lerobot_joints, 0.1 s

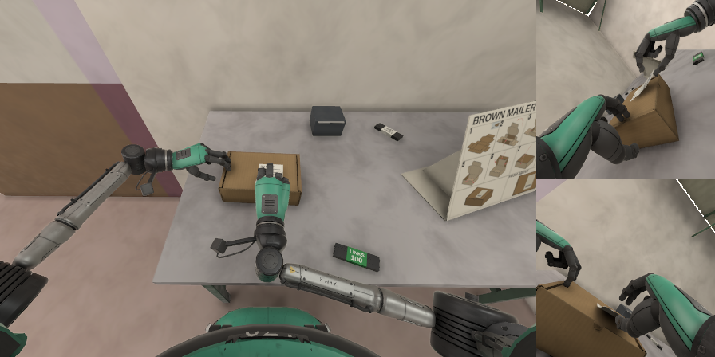R joints 23 24 -72 113 -68 -77 84, 447 3 902, 82 -6 -57, 57 0 82, 26, tips 14 26 124, 24 67 125, 6 67 125, -10 40 66, -21 40 59. L joints 31 40 -31 76 119 -60 -86, 525 152 847, 17 -55 -81, -23 78 -58, 50, tips 15 -14 124, 24 -79 125, 6 -80 125, -10 -40 66, -21 -39 59. Torso joints 273. Base. Head 0 46. Camera 119 0 1321, 63 0 -78, 0 -100 0
{"right_j1.pos": 22.6, "right_j2.pos": 24.0, "right_j3.pos": -72.4, "right_j4.pos": 112.7, "right_j5.pos": -67.6, "right_j6.pos": -77.0, "right_j7.pos": 83.9, "right_grip.pos": 27, "right_thumb_x.pos": 14.4, "right_thumb_y.pos": 26.0, "right_thumb_z.pos": 124.3, "right_index_x.pos": 24.2, "right_index_y.pos": 66.7, "right_index_z.pos": 125.0, "right_middle_x.pos": 6.1, "right_middle_y.pos": 67.0, "right_middle_z.pos": 125.2, "right_ring_x.pos": -10.2, "right_ring_y.pos": 40.3, "right_ring_z.pos": 65.9, "right_little_x.pos": -21.2, "right_little_y.pos": 39.5, "right_little_z.pos": 59.5, "left_j1.pos": 31.5, "left_j2.pos": 40.4, "left_j3.pos": -31.1, "left_j4.pos": 76.3, "left_j5.pos": 119.4, "left_j6.pos": -60.0, "left_j7.pos": -85.8, "left_grip.pos": 53, "left_thumb_x.pos": 15.0, "left_thumb_y.pos": -14.0, "left_thumb_z.pos": 124.3, "left_index_x.pos": 23.9, "left_index_y.pos": -79.0, "left_index_z.pos": 124.9, "left_middle_x.pos": 6.3, "left_middle_y.pos": -79.9, "left_middle_z.pos": 125.2, "left_ring_x.pos": -10.0, "left_ring_y.pos": -40.1, "left_ring_z.pos": 65.9, "left_little_x.pos": -21.4, "left_little_y.pos": -38.9, "left_little_z.pos": 59.4, "t1.pos": 272.6, "forward.pos": 0.0, "left.pos": 0.0, "turn_left.pos": 0.0, "pan.pos": 0.0, "tilt.pos": 45.9}

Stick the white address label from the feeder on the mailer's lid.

{"right_j1.pos": 27.1, "right_j2.pos": 29.4, "right_j3.pos": -68.2, "right_j4.pos": 121.3, "right_j5.pos": -46.4, "right_j6.pos": -70.3, "right_j7.pos": 71.0, "right_grip.pos": 27, "right_thumb_x.pos": 15.4, "right_thumb_y.pos": 26.0, "right_thumb_z.pos": 124.3, "right_index_x.pos": 24.2, "right_index_y.pos": 66.6, "right_index_z.pos": 125.0, "right_middle_x.pos": 6.1, "right_middle_y.pos": 67.1, "right_middle_z.pos": 125.2, "right_ring_x.pos": -10.3, "right_ring_y.pos": 40.2, "right_ring_z.pos": 65.8, "right_little_x.pos": -20.9, "right_little_y.pos": 39.5, "right_little_z.pos": 59.6, "left_j1.pos": 31.9, "left_j2.pos": 40.3, "left_j3.pos": -31.6, "left_j4.pos": 75.8, "left_j5.pos": 118.9, "left_j6.pos": -60.0, "left_j7.pos": -85.4, "left_grip.pos": 50, "left_thumb_x.pos": 15.1, "left_thumb_y.pos": -14.1, "left_thumb_z.pos": 124.3, "left_index_x.pos": 24.0, "left_index_y.pos": -79.0, "left_index_z.pos": 124.8, "left_middle_x.pos": 5.8, "left_middle_y.pos": -74.5, "left_middle_z.pos": 124.8, "left_ring_x.pos": -9.9, "left_ring_y.pos": -40.2, "left_ring_z.pos": 66.5, "left_little_x.pos": -21.1, "left_little_y.pos": -38.9, "left_little_z.pos": 59.4, "t1.pos": 271.8, "forward.pos": 0.0, "left.pos": 0.2, "turn_left.pos": 0.0, "pan.pos": 0.0, "tilt.pos": 45.8}
